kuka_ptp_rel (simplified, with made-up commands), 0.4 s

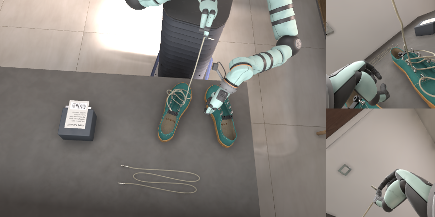R joints 93 13 -34 92 40 -115 98, 577 68 482, 71 14 -69, 71 -7 70, 0, tips 15 32 90, 16 43 92, 6 38 54. L joints 45 44 -33 100 61 -75 70, 580 155 96, 7 -30 -95, -99 6 -9, 7, tips 14 -26 91, 15 -53 92, 6 -36 62. Torso joints 252. Base. Camera 1020 50 1014, -39 -5 -92, -28 96 6

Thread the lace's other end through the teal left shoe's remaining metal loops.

R: PTP_REL {A1 -1.62, A2 0.64, A3 1.10, A4 2.26, A5 1.00, A6 -1.50, A7 -0.10}
R: GRIP(0.2)
L: PTP_REL {A1 0.04, A2 -0.05, A3 -0.03, A4 -0.01, A5 -0.03, A6 -0.06, A7 0.05}
L: GRIP(6.8)
